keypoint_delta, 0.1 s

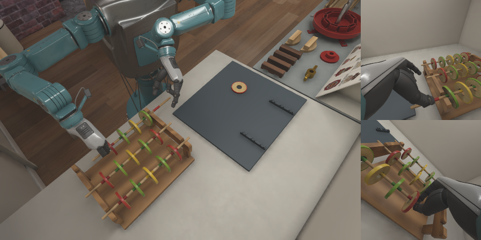R -291 638 321, 0 100 0, 71 0 -71, 0, tips 16 36 125, 17 54 126, 6 45 67. L -95 584 487, -39 79 -47, -76 1 65, 48, tips 15 -4 124, 15 -90 125, 7 -44 73. Base. Camera 742, -6 83 56, 100 7 0

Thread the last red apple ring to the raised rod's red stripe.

R506500506498500503504500497t500507498i501494498m500500500 L539499516510514519518516515t500500500i500500500m500500501 B500500500
